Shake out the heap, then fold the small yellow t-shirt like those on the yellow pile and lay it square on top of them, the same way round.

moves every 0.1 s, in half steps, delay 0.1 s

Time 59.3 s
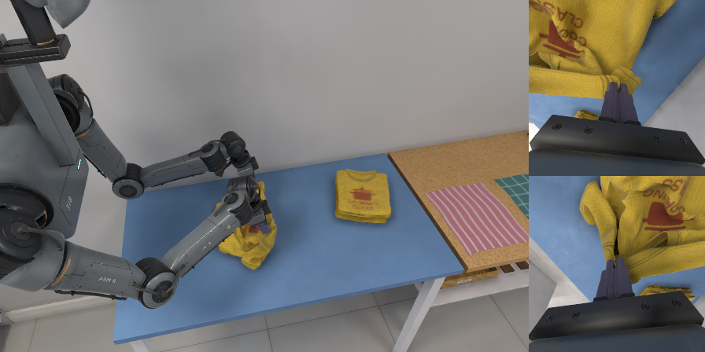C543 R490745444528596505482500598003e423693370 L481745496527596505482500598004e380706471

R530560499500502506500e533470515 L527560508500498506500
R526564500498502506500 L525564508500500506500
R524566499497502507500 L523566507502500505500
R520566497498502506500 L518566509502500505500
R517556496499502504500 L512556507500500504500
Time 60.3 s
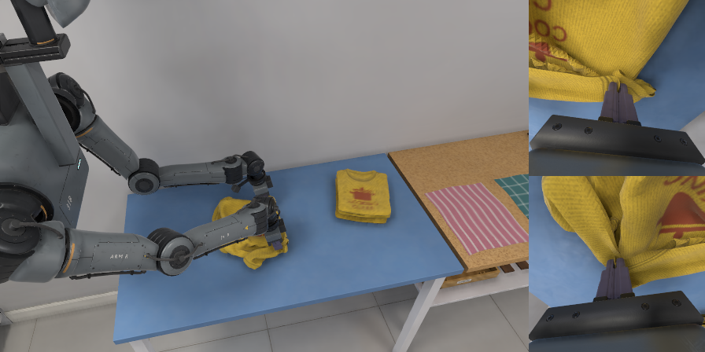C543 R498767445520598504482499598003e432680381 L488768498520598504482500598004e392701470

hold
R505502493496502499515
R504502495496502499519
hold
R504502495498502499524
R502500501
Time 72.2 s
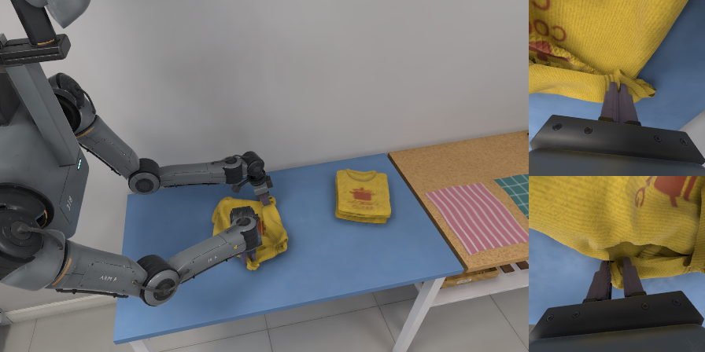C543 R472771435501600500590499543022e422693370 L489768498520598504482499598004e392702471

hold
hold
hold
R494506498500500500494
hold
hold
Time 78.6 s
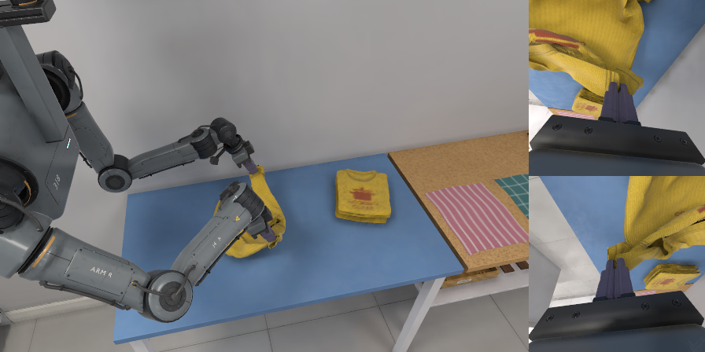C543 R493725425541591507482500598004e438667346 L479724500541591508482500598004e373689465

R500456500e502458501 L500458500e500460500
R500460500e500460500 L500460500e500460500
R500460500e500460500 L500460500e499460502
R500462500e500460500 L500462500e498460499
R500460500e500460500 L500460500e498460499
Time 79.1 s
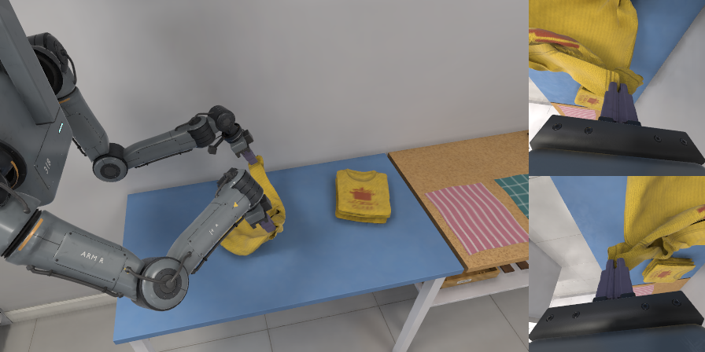C543 R493713425541591507482500598004e438655347 L479713500541591508482499598004e373678465

R501462498e500460500 L500462500e498460499
R500460500e500458500 L500460500e500460500
R500460500e500458500 L500460500e500460500
R500458500e500458500 L502458501e500460500
R500460500e500460500 L500460500e500460500
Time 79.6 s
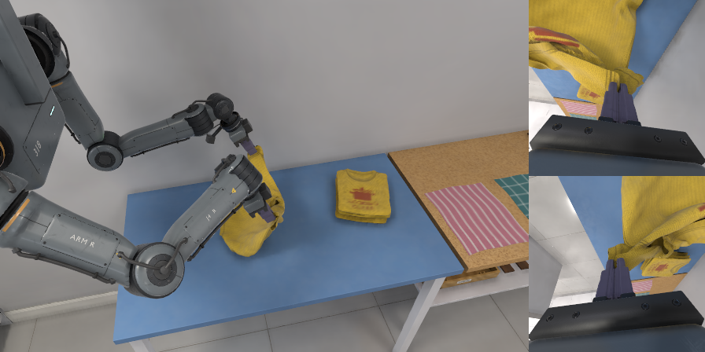C543 R493702425541591507482500598004e438644346 L479701500541591508482500598004e374667465

R500460500e500460500 L500460500e498460499
R500460500e500460500 L500460500e498460499
R500460500e500460500 L499460502e500460500
R500462500e500460500 L500462500e498460499
R500466500e501458498 L500466500e499460497
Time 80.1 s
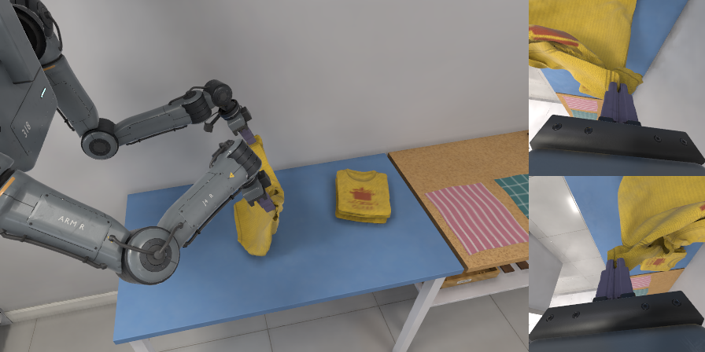C543 R493691425541591507482500598004e438633346 L479690500541591508481500598004e373656464

R500476500e501460496 L500476500e498464495
R500486500e501476498 L500486500e499478497
R500494500 L500494500e498494499
Le500502500
hold
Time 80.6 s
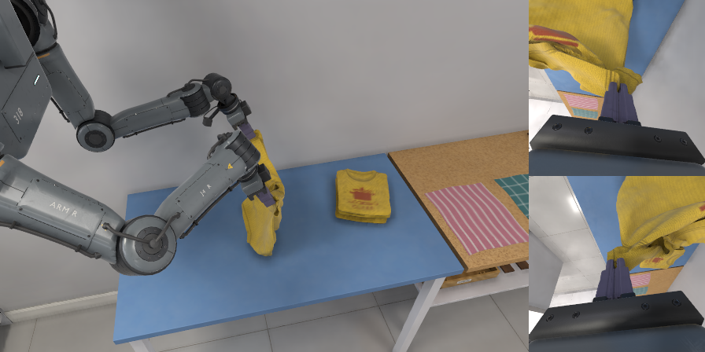C543 R493688424541591507482500598004e438627346 L479687500541591508481500598004e373650464

hold
hold
hold
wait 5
R505484498501500498500 L504484501500500496500
R512464496500500494500 L509466504500500494500
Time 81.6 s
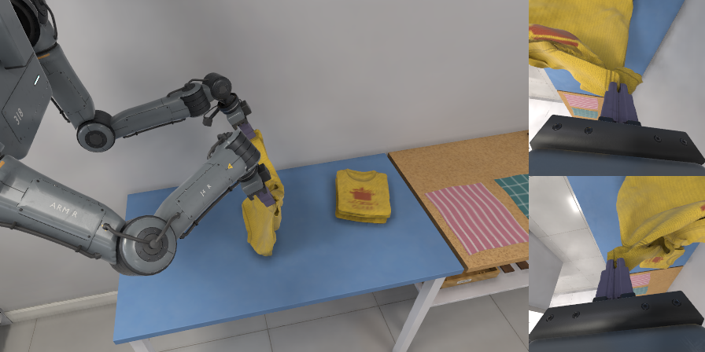C543 R493687424542591507482500598004e438628346 L480686500542590508482500598004e374650463

R520446493502500490500 L517446507502500490500
R523432492501500486500 L522432511503498486500
R525426491502498484500e510488491 L520428508501498486500
R527426491502498484500e511486494 L520426508501500486500
R527426491501500486500e509488499 L523426507502500484500
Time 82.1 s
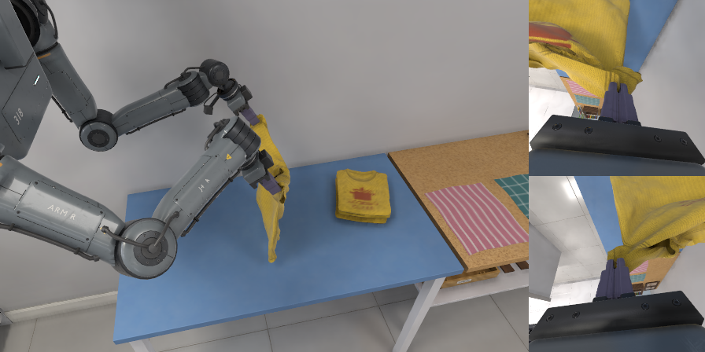C543 R499670423552585510481500598004e440625343 L484670502552585510481500598004e377650464

R524424493503500486500e500498506 L522426509504500484500
R524424493503500486500e489512511 L520426508504500484500
R524426493502500484500e483518515 L520426508501500486500
R524426493502500484500e485518516 L522426509501500486500
R523428490501500486500e486514514 L520428508503500486500
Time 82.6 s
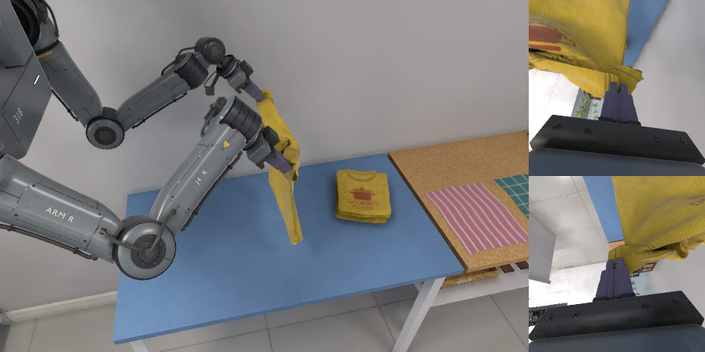C543 R506649420563577512481500598004e437628347 L490649504564576511482501598004e383648464

R518440492501500487500e490508509 L517442507503500488500
R513458494502500490500e496502500 L511460504502500490500
R507478498e499502497 L506480502
hold
hold
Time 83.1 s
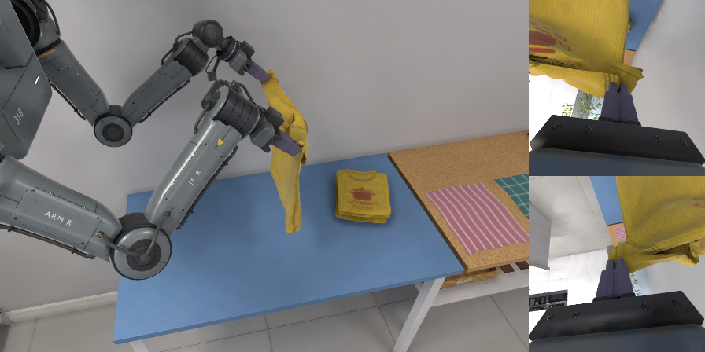C543 R510638419569571513481500598004e436630348 L493638505570571513482500598004e387646464

R501500498
hold
hold
hold
hold
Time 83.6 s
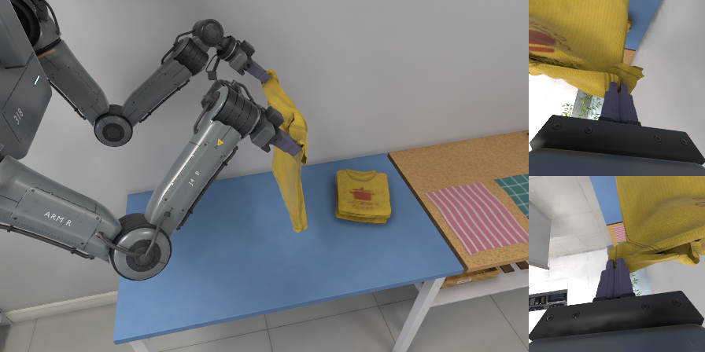C543 R510638419569571513482500598004e436629348 L493638505570571513482500598004e387646464

hold
hold
hold
hold
hold
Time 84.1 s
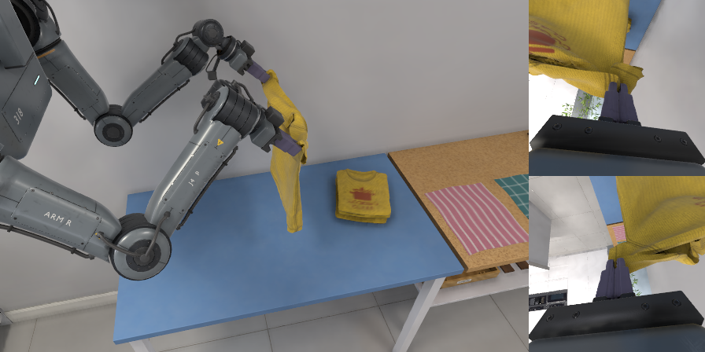C543 R510638419569571513482500598004e436629348 L493638505570571513482500598004e387646464

hold
hold
hold
hold
hold
hold
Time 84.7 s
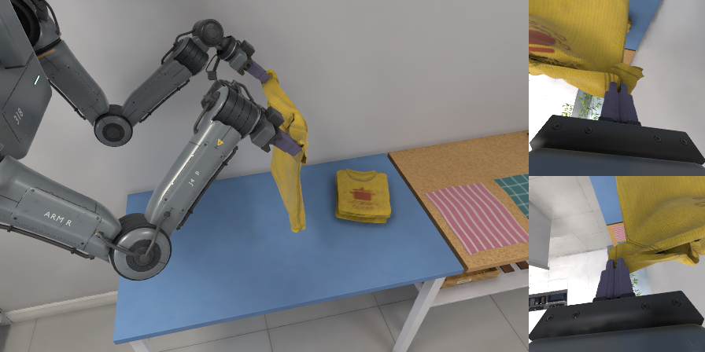C543 R510638419569571513482500598004e436630348 L493638505570571513482500598004e387646464

hold
hold
hold
R501500498
R500500494
R503500488
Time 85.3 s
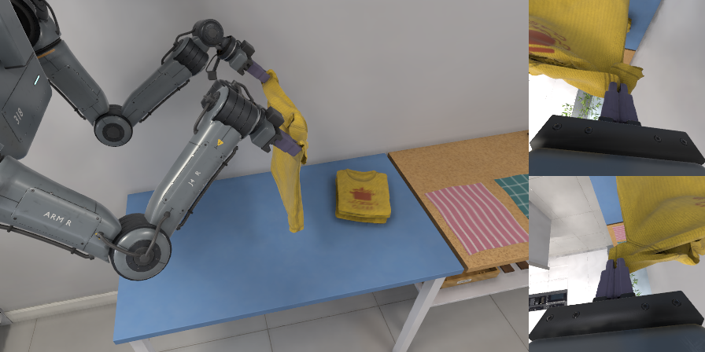C543 R510638418569571513481500598004e436630348 L493638505570571513482500598004e387646464

R501500486e489510489 L499500502500498500500
R501500486e489510489
R501500486e496506490
R503498486e499504491 L502500501
R501500492e498502495
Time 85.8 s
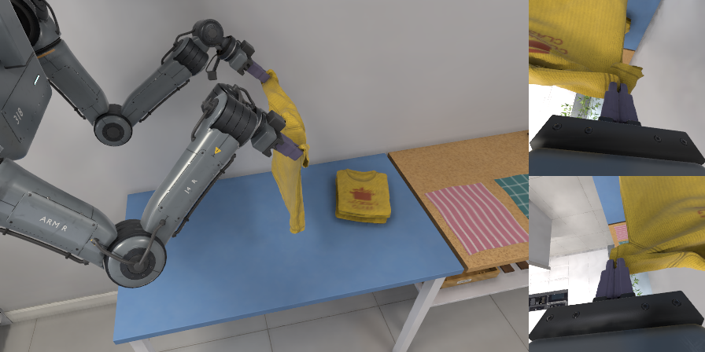C543 R510638414569571513481500598004e434631345 L493638505570571513481500598004e387646464

Re500502496
hold
hold
hold
hold
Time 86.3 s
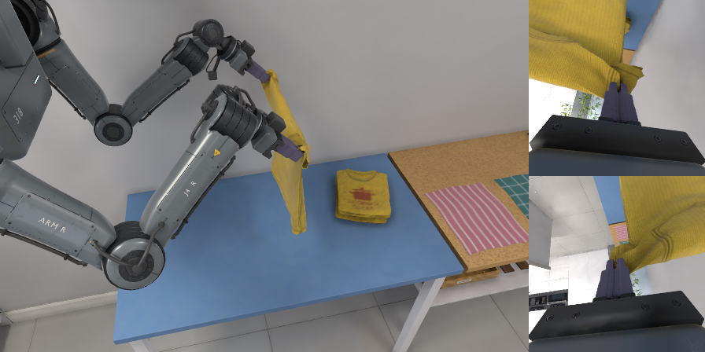C543 R510638414569571513482500598004e433631345 L493638505570571513481500598004e387646464

hold
hold
hold
hold
hold
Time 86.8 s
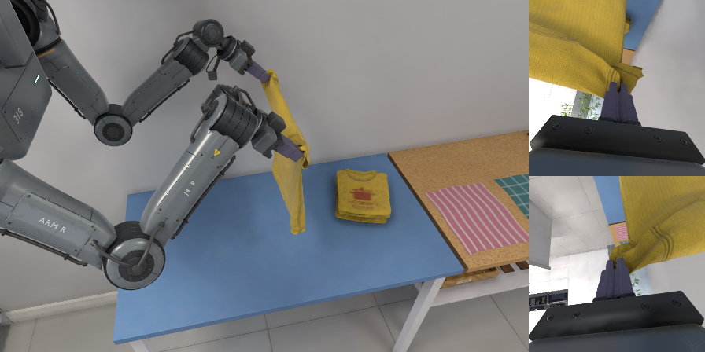C543 R510638414569571513482500598004e433631345 L493638505570571513481500598004e387646464

hold
hold
hold
hold
hold
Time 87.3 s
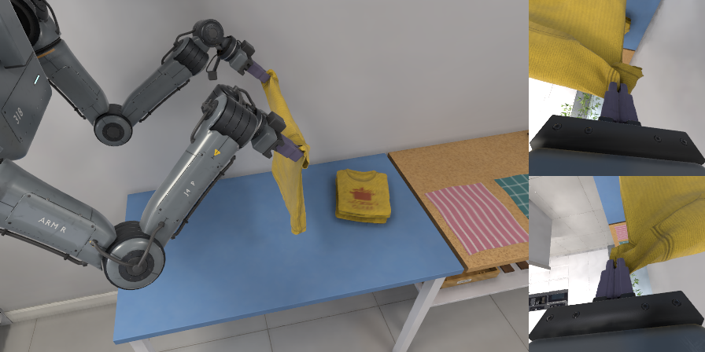C543 R510638414569571513481500598004e433631345 L493638505570571513481500598004e387646464

hold
hold
hold
hold
hold
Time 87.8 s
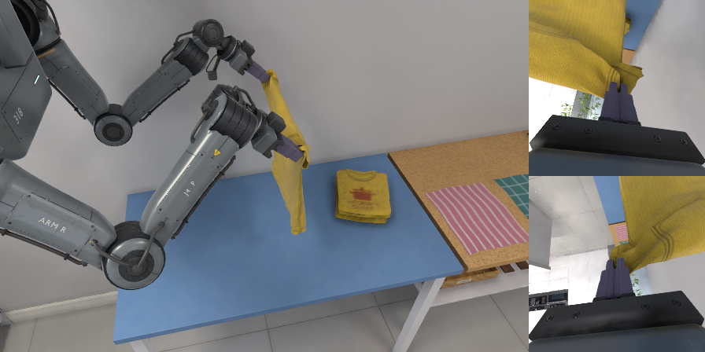C543 R510638414569571513481500598004e433631345 L493638505570571513481500598004e387646464

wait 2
R500502500 L499502502
R500512500e503512499 L499512502e499514502
R501528498e503530499 L500528500e499532502
R501542498e503538493 L500544500e498542499
R500550500e507534481 L500550500e496542494
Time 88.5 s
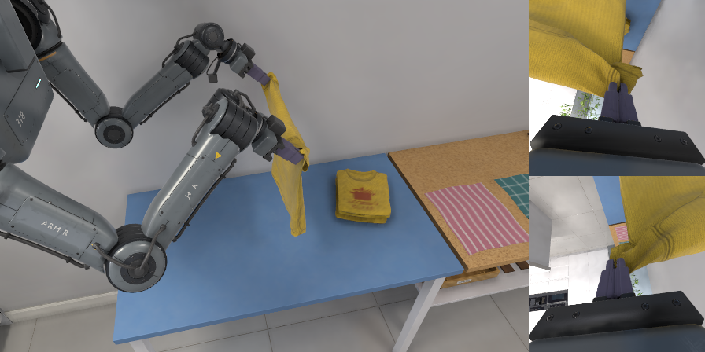C543 R510641414569571513481500598004e434634344 L493641506569571513481500598004e386649464

R500546500e505534487 L500546500e497540497
R500540500e501538496 L500538500e500540500
R499536502e499540502 L500536500e501540503
R500528500e495544513 L500530500e503538508
R500514500e492538520 Le504528510
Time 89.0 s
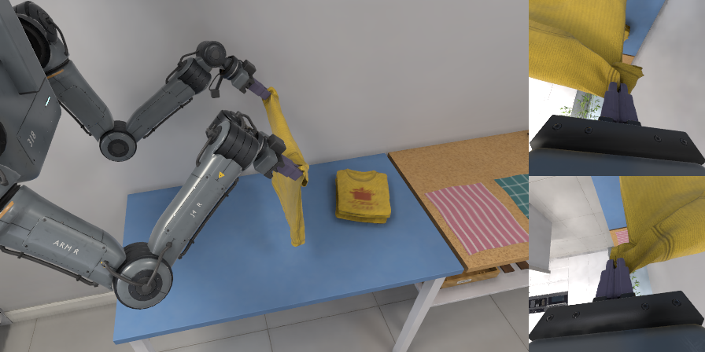C543 R510654414569571513481500598004e434647343 L493654505570571513481500598004e386662464

Re496518511
hold
hold
hold
R500500500
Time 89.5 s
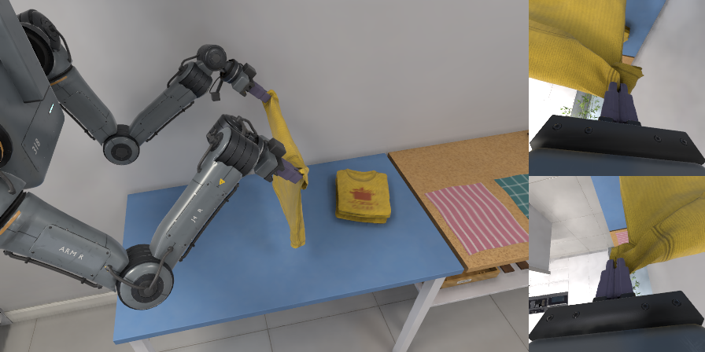C543 R510655414569571513482500598004e433649345 L493655506570571513481500598004e387664464

hold
hold
hold
hold
hold
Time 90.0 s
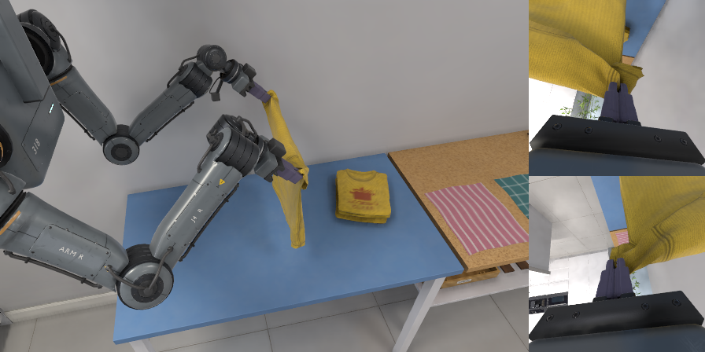C543 R510655414569571513482500598004e433649345 L493655506570571513481500598004e387664464

R527500507 L527502507
R555502513499500502500 L555502513499500502500
R580500517 L579500518500500504500
R582506522500500504500 L581504524500500504500
R569508515500500504500 L567508520499500504500
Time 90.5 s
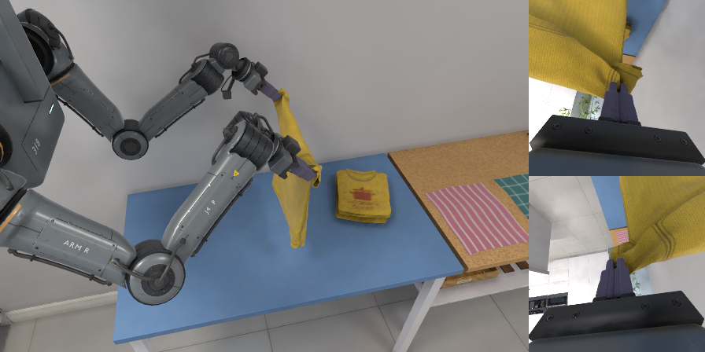C543 R523656417568572512482501598004e445637344 L506656509568573513482500598004e399658469

R546508510500500504500 L542512513499500504500
R514516503500500506500 L510520506500498506500
R486526499499500508500 L483526500499498508500
R458540492498500510500e481528499 L457538494498500510500
R438548488498500510500e470540494 L438548488498500510500
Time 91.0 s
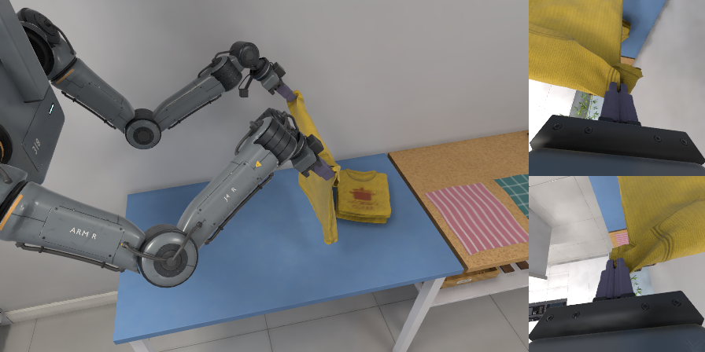C543 R529661419563576511483500598004e445636346 L511661511563577512482500598004e400657470

R427556488498500510500 L426554486498500510500
R423558489498500510500 L423558487498500510500
R429556489498500510500 L429556489498500510500
R436554488498500510500 L435554489498500510500
R440552489497500512500 L440552489497500512500
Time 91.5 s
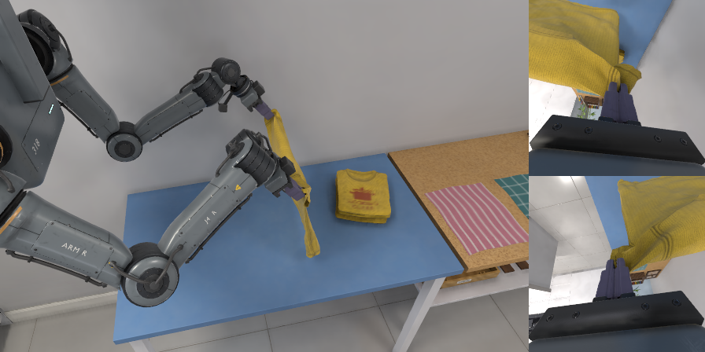C543 R509676415556582511482499598004e432650344 L492676507556582510482500598004e384665466

R442552490497500514500e447542515 L442552490497498512500
R443552492497500512500e444540512 L444552490499498513500
R444556490497500512500e443538503 L444554490499500514500
R444554490497500512500e447530498 L444554490497500512500
R444554489497500512500 L444554490497500512500
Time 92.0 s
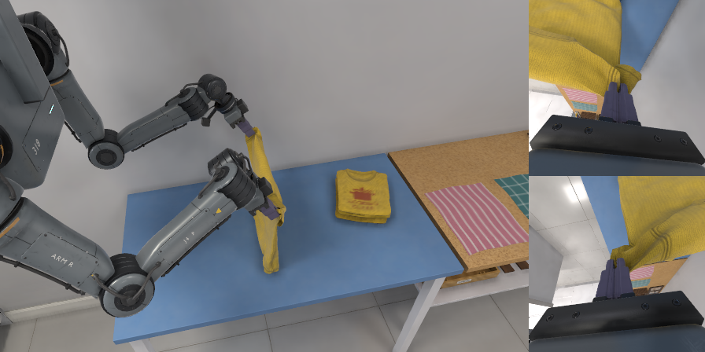C543 R493691412546588508483500598004e417660346 L476691504546589509482500598004e370669464

R444554490497498512500 L444554490497500512500
R444554490497498512500 L444552490497500512500
R444554490497500512500 L444552490499500513500
R442554490497500514500 L442554490499498514500
R444552490497500514500 L442552490497498514500
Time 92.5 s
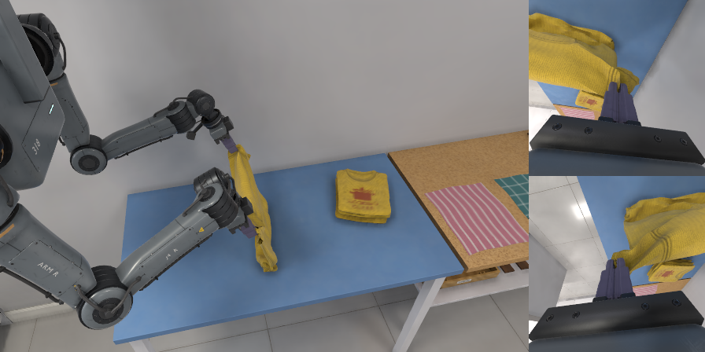C543 R477706409535593506482500598004e407665343 L460706501535593507482499598004e358670462

R444550490499500513500 L442552490497500512500
R442550490499500513500 L442552490497500512500
R439550491497500514500 L440550489497500514500
R437550490496500516500e470508501 L439548491498500516500
R438550488497500518500 L437548490497500518500
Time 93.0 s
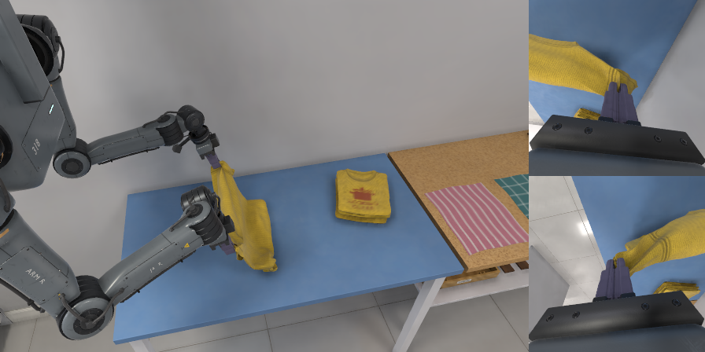C543 R460720407523597504483500598004e398667340 L443720498523597504482500598004e348669459

R438548488497498518500 L437546490496500520500
R435548489497498518500 L435546489496500520500
R437546490496500520500e452510513 L437546490497498518500
R438544488496500520500 L436546488497498518500
R435546489497500518500 L433546489497500518500
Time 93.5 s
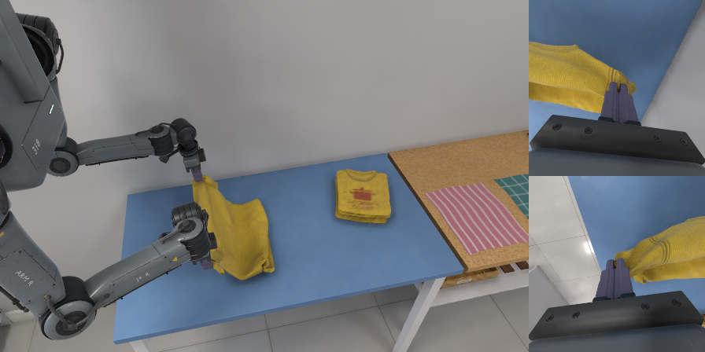C543 R443733403505600501482500598004e386669343 L426733495505600501481500598004e339668460

R438544488496500516500 L437542490497500518500
R450534491497500514500 L450534491497500514500
R463522496498500510500 L465524495498500510500
R482512497500500506500 L482512497
hold
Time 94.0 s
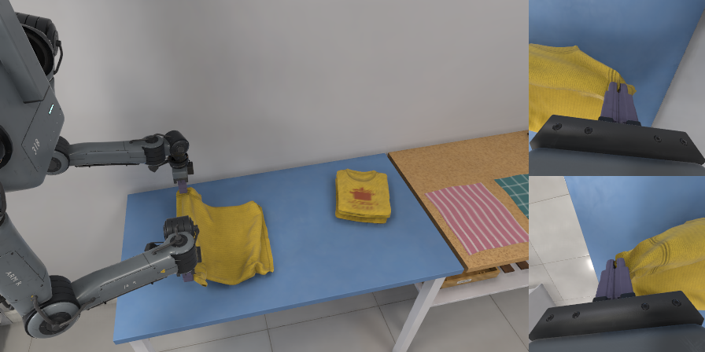C543 R429742401493600498482500598004e381670343 L412742493492600499482500598004e335667461

hold
hold
hold
hold
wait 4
R480500496 L480500496499500502500
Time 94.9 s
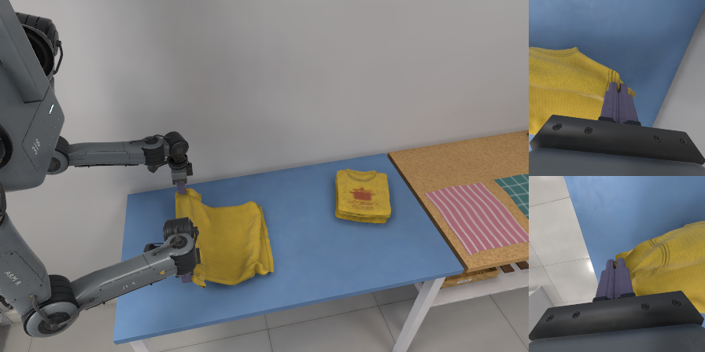C543 R429743401491600499483500598004e381670343 L412743493492600499482500598004e335667461

R459502490499498502500 L460502493499500504500
R439508486498498506500 L441508487499498504500
R435510485500500506500 L434510487500498506500
R439514485500500506500 L438514488500500506500
R449520488500500506500e492496471 L450520491500500506500
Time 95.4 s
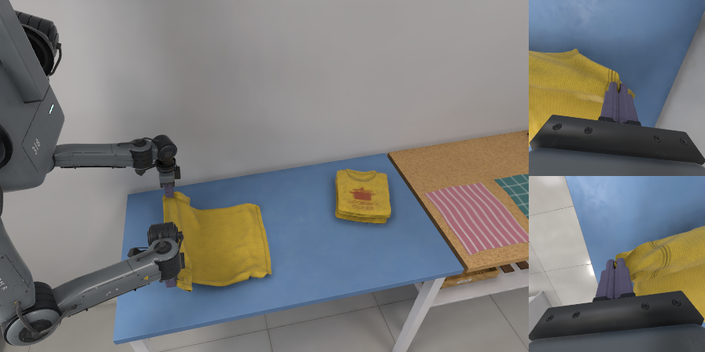C543 R416744398488599498482500598004e373669339 L398744490488599498481500598004e327664457

R464524492500500506500 L464524492500500506500
R477526493498498506500 L478526496498500506500
R488532497499498504500 L487532499499500504500
R497538501 L498538499499500502500
R506536500 L506536500
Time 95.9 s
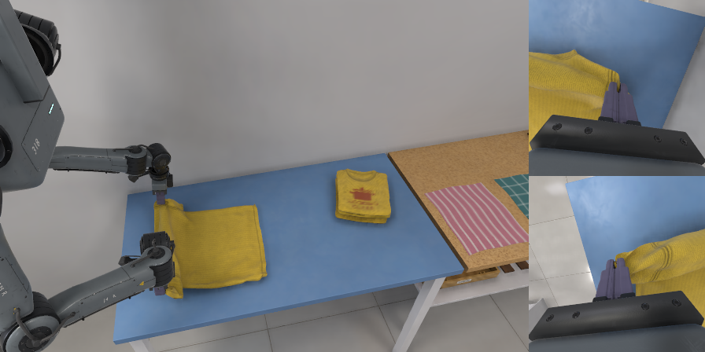C543 R408753396484599496481501598004e377669332 L391753488483598497482500598004e325664455

R509530499 L508530501
R506518500 L504516501
L502504501
hold
hold
hold
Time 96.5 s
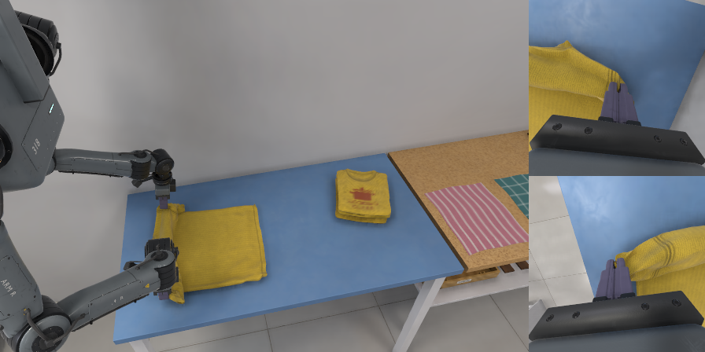C543 R409758396484599497481500598004e380668331 L392757489483599497482500598004e328664455

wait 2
R504504501 L498506499
R512512503501500498500 L498512499501500496500
R518520503502500494500 L498520499502500494500
R523524503501500492500 L498524499501500492500
R525526503501500492500 L497526501501498492500
R526526506503500493500 L498526499501498492500
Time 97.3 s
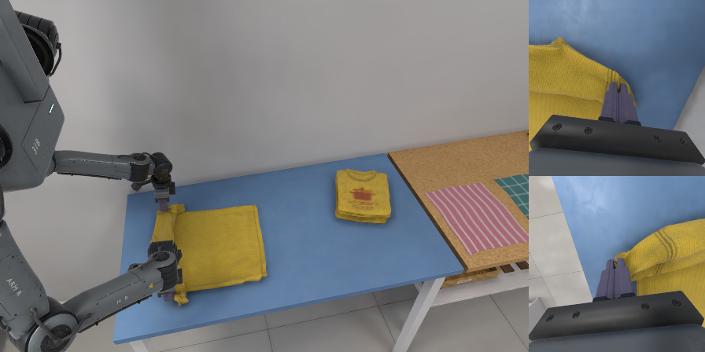C543 R414762397488599497482500598004e387668330 L392762488488599497482500598004e329664452

R526526506503500493500 L497526501503500493500
R525524503501500492500 L496526499503500493500e507500483
R518520503500500494500 L496520500500500494500
R514514501501500496500 L497514497500500496500
L500508500
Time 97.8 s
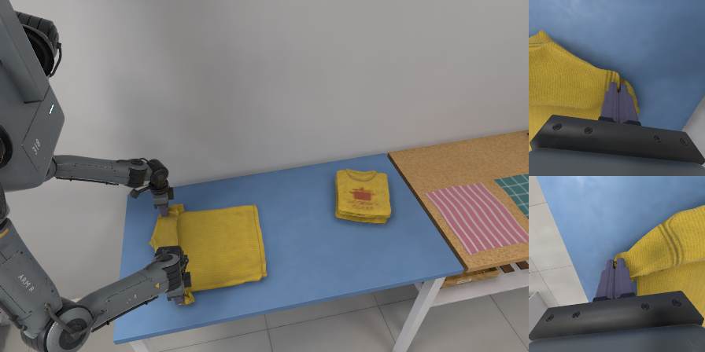C543 R420769398494600499482500598004e392667331 L391769488494600499482500598004e330664448

R502500501501500498500
hold
hold
R500500500500500500524 L500500500500500500524
hold
hold
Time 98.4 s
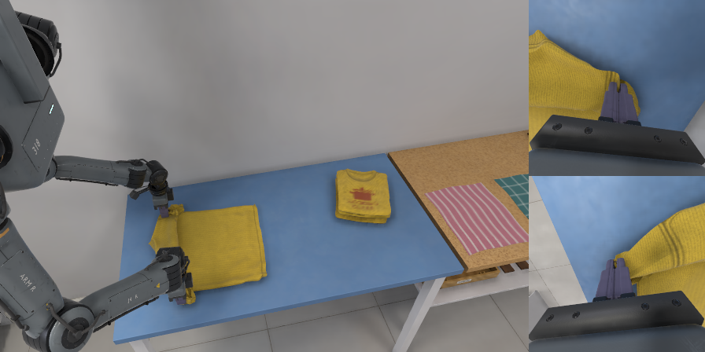C543 R420769398495600499482500598004e392667331 L391769488495600499482500598004e330664448

L500502500
hold
hold
hold
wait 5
R500486500500500500503 L499486502501500498503e484496502
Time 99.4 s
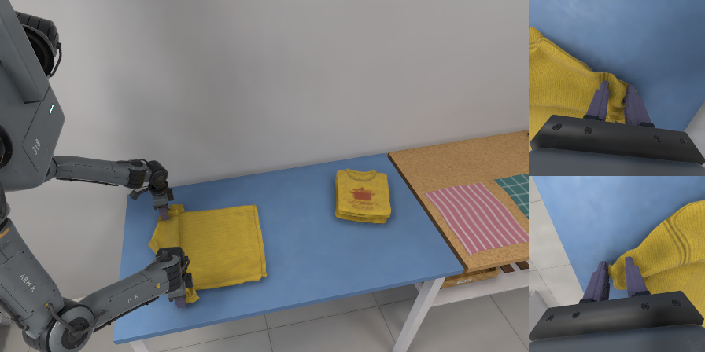C543 R420769398495600499482500598028e392667331 L391769488495600499482500598028e330664448

R500470500499500497507 L499468502501500496507e471490503
R500454500500500496500 L499450502502500494500e464486499
R503440499500500494511 L504440500500500494511e463484496
R504436501500500494500 L505436498500500494500e468484494
R500438504501498496503 L507438498500500496503
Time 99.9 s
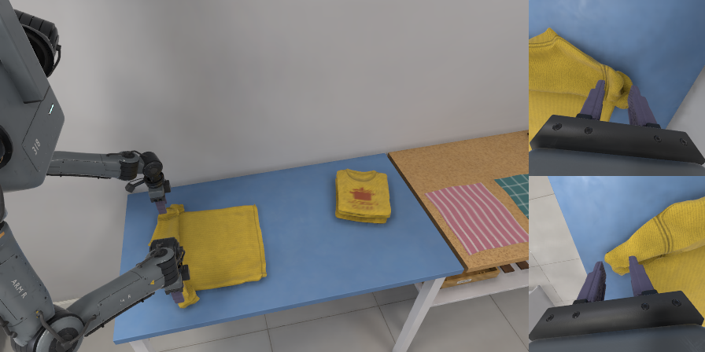C543 R421756398499600500482500598039e388667326 L391755488499600500482500598039e321660448

R501440509 L514440493
R500440515500500500503 L520440487500500500503
R499442523 L528442483
R497446525 L532444480
R498458521 L529456481
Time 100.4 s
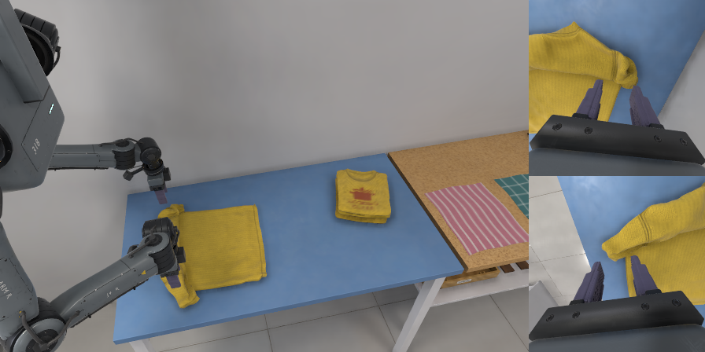C543 R420739403500600501482499598045e376669332 L398739485500600500482500598045e317659451

R500470515 L521470485
R501484509 L512486492
R499496502497500501503 L506496496500500500503
hold
R500500500500500500500
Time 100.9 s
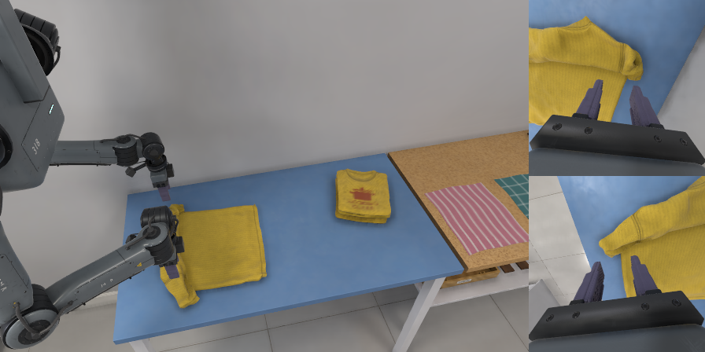C543 R420735405499600500482500598045e372669338 L401735483500600501482499598045e317660455

hold
R500500500500500500503
hold
R500500500
hold
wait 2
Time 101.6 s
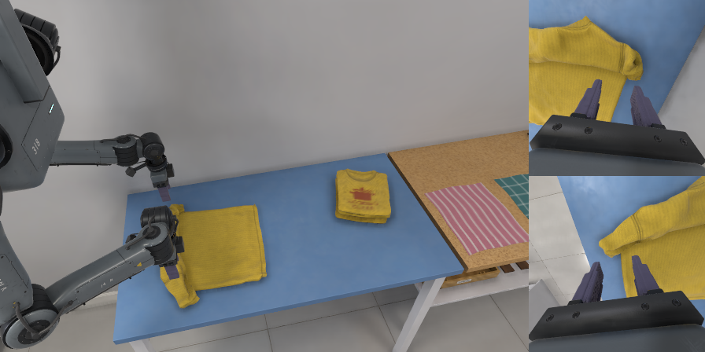C543 R420735405499600500482500598048e372669338 L401735483500600500482500598048e317660455

B503500500
B512500500
L502500501 B525500500
B538500500
B549500500
B556500500
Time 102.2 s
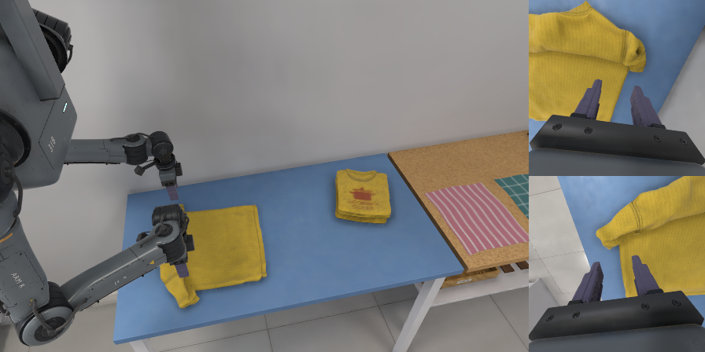C543 R433735407500600500482500598048e388669340 L413735485500600500482500598048e332660458

B560500500
B561500500
B558500500
B553500500
B546500500
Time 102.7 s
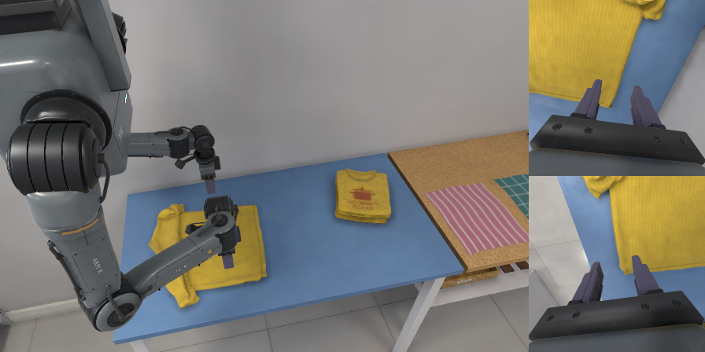C543 R466735413500600500482500598048e420669347 L446735491500600500482500598048e364660464

B536500500
B524500500
B510500500
hold
hold
